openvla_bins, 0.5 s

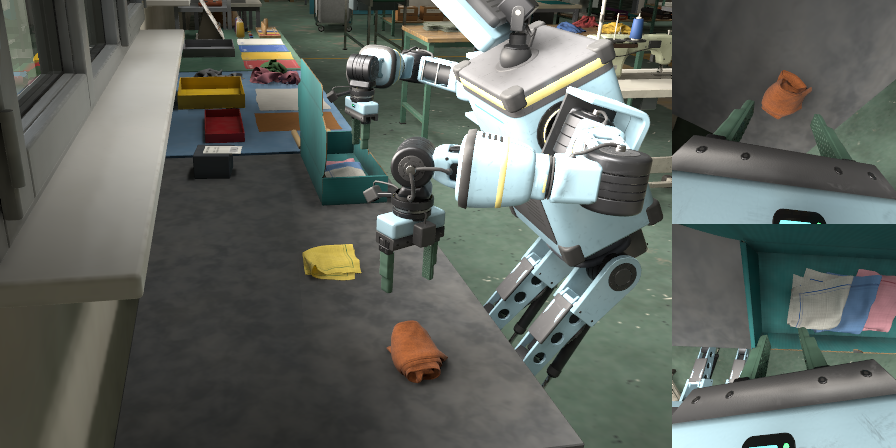R 68 -229 1929, -2 92 39, -44 -36 82, 40. L 123 93 1180, -1 92 39, 83 -21 52, 80. Base. Camera 710, 2 -92 -40

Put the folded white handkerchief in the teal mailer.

132 139 144 129 67 102 93 128 128 128 128 128 128 185 128 128 128
